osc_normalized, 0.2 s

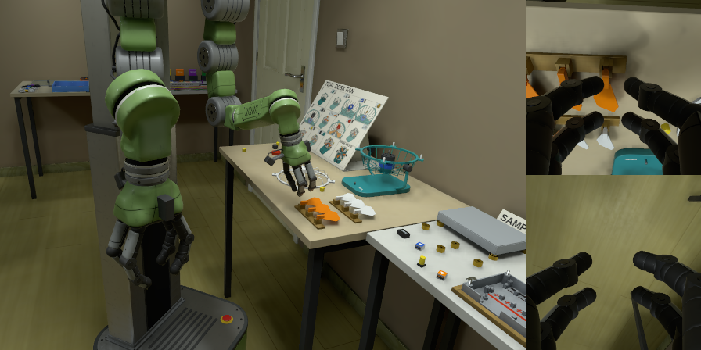R 352 -520 154, 0 0 -100, 34 94 0, 35, tips 19 -26 146, 18 25 147, -18 25 147, -18 -25 146. L 396 103 70, 21 22 -95, -72 69 0, 17, tips 18 16 147, 18 -16 147, -18 -17 146, -18 16 147. Base. Camera 699 -940 516, -36 86 -36, 92 40 5

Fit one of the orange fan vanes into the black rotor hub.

[0.000, 0.000, 0.000, 0.000, 0.000, 0.000, 0.44, 0.000, 0.000, 0.000, 0.000, 0.000, 0.000, 0.000, 0.000, 0.000, 0.000, 0.000, 0.000, 0.067, 0.022, -0.065, -0.006, -0.011, -0.014, 0.83, 0.000, -0.024, -0.013, 0.000, 0.039, -0.013, 0.000, 0.028, -0.016, 0.000, -0.036, -0.015, 0.000, 0.000, 0.000]
